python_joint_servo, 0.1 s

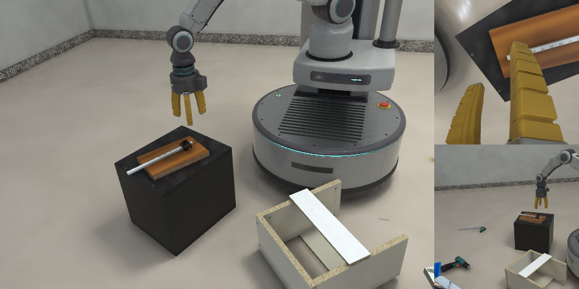R joints 46 57 80 43 -102, 417 -365 399, 1 -1 -100, 84 -55 1, 68. Torso joints 62. Camera 1286 129 937, -76 -36 -55, -38 92 -8
arm.servo_j([0.796, 0.998, 1.391, 0.744, -1.784])
arm.gripper.move(0.068)
torso.move(0.062)

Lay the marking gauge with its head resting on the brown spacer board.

arm.servo_j([0.794, 0.920, 1.457, 0.765, -1.783])
arm.gripper.move(0.100)
